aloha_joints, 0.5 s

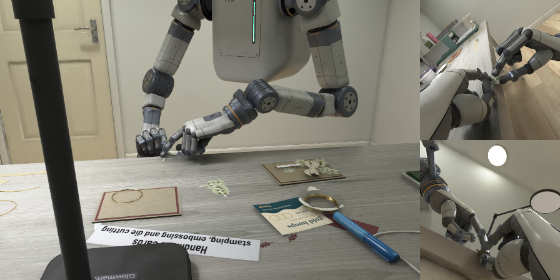R joints 18 24 -69 47 -158 -90 -164, 366 -26 2, 51 86 -1, 0 1 100, 0, tips 15 35 124, 16 58 126, 7 44 74, -10 40 66, -22 39 59. L joints -17 13 -14 125 32 -53 -27, 354 41 -11, 24 -22 -95, -71 63 -33, 0, tips 33 -78 95, 29 -109 122, 6 -41 64, -10 -38 59, -22 -37 55. Torso joints 510. Camera 904 551 296, -73 -60 -32, -63 78 -2
[-0.302, 0.233, -0.237, 2.180, 0.559, -0.927, -0.477, 0.00, 0.033, -0.078, 0.095, 0.029, -0.109, 0.122, 0.006, -0.041, 0.064, -0.010, -0.038, 0.059, -0.022, -0.037, 0.055, 0.318, 0.412, -1.213, 0.816, -2.759, -1.577, -2.868, 0.00, 0.015, 0.035, 0.124, 0.016, 0.058, 0.126, 0.007, 0.044, 0.074, -0.010, 0.040, 0.066, -0.022, 0.039, 0.059, 0.510]

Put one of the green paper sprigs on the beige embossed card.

[-0.272, 0.266, -0.213, 2.217, 0.602, -0.984, -0.458, 0.00, 0.033, -0.078, 0.095, 0.028, -0.108, 0.122, 0.006, -0.041, 0.064, -0.010, -0.038, 0.059, -0.022, -0.038, 0.055, 0.333, 0.426, -1.256, 0.835, -2.721, -1.573, -2.886, 0.00, 0.015, 0.039, 0.123, 0.017, 0.051, 0.125, 0.007, 0.044, 0.074, -0.010, 0.040, 0.066, -0.021, 0.039, 0.059, 0.509]
